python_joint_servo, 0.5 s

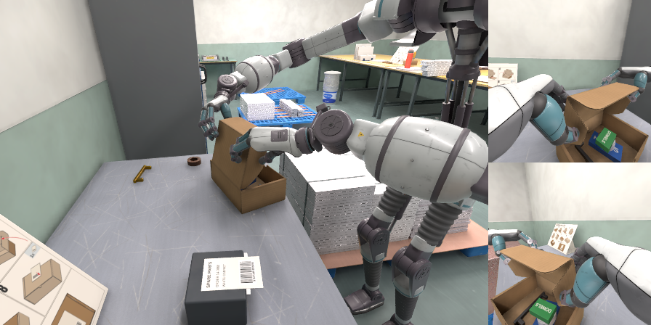R joints 52 66 -58 94 136 -32 -37, 670 -282 180, -2 66 -75, 86 39 33, 55, tips 21 20 153, 30 95 155, 6 96 155. L joints 55 41 -67 114 16 -34 81, 644 -68 179, 15 -65 -74, -93 17 -34, 52, tips 20 -22 153, 30 -94 155, 6 -94 154. Torso joints 546. Base. Camera 892 564 496, -30 -84 -44, -94 34 -2
right.servo_j([0.914, 1.151, -1.004, 1.642, 2.372, -0.562, -0.641])
right.gripper.move(0.055)
right.move_thumb(0.021, 0.020, 0.153)
right.move_index(0.030, 0.095, 0.155)
right.move_middle(0.006, 0.096, 0.155)
left.servo_j([0.958, 0.712, -1.178, 1.983, 0.274, -0.593, 1.421])
left.gripper.move(0.052)
left.move_thumb(0.020, -0.022, 0.153)
left.move_index(0.030, -0.094, 0.155)
left.move_middle(0.006, -0.094, 0.154)
torso.move(0.546)
base.move(0.000, 0.000, 0.000)

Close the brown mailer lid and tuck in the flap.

right.servo_j([0.550, 1.082, -0.672, 1.616, 2.594, -0.670, -1.275])
right.move_thumb(0.022, 0.020, 0.153)
right.move_index(0.030, 0.096, 0.155)
left.servo_j([0.743, 0.706, -1.104, 1.981, -0.106, -0.380, 1.325])
left.gripper.move(0.053)
left.move_thumb(0.022, -0.021, 0.154)
left.move_index(0.030, -0.093, 0.155)
